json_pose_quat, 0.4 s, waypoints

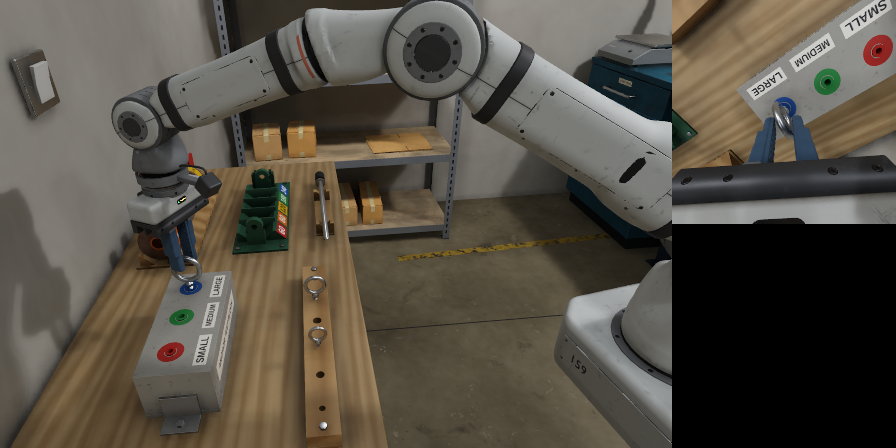R 687 -321 138, 0 0 -100, 62 78 0, 19. Base. Camera 588 312 535, -20 -84 -50, -97 25 -4
{"arm": {"position": [0.687, -0.321, 0.138], "rotation": [0.001, 0.330, 0.944, 0.000], "gripper": 0.019}, "base": [0.000, 0.000, 0.000]}

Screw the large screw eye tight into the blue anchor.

{"arm": {"rotation": [0.001, 0.331, 0.944, 0.000], "gripper": 0.000}}
